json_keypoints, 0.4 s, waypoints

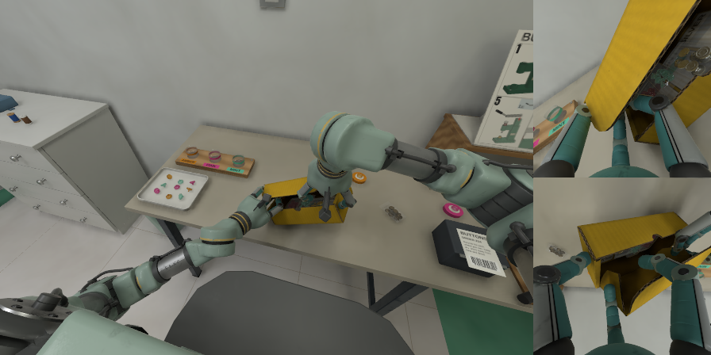R 482 -19 190, 39 -2 -92, 43 89 17, 65, tips 0 -55 146, 34 14 145, -28 -6 140. L 514 111 97, 91 -36 -22, -35 -93 9, 10, tips 0 6 144, -7 -21 142, -6 -9 147. Base. Head 16 45. Camera 99 22 597, 68 20 -71, 28 -96 0
{"right": {"points": [435.4, -16.7, 300.8, 464.0, -56.3, 183.2, 500.8, 18.9, 197.5], "thumb": [0.0, -55.2, 146.2], "index": [34.4, 14.3, 144.7], "middle": [-28.3, -6.2, 140.3]}, "left": {"points": [404.9, 154.4, 124.4, 508.4, 97.4, 98.7, 518.8, 125.1, 96.2], "thumb": [0.0, 5.6, 144.1], "index": [-6.7, -21.2, 142.3], "middle": [-5.8, -8.9, 146.8]}, "base": [0.0, 0.0, 0.000], "head": [0.280, 0.785]}

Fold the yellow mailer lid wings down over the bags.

{"right": {"points": [436.9, -31.5, 287.7, 467.1, -52.2, 168.3, 497.0, 7.9, 185.6], "thumb": [0.0, -38.6, 145.2], "index": [30.0, 17.3, 144.6], "middle": [-26.0, 16.4, 145.1]}, "left": {"points": [399.5, 142.1, 126.4, 503.4, 87.7, 99.1, 510.8, 106.2, 97.5], "thumb": [0.0, -2.3, 139.1], "index": [-11.5, 6.3, 134.3], "middle": [10.3, 5.8, 134.6]}, "head": [0.282, 0.786]}
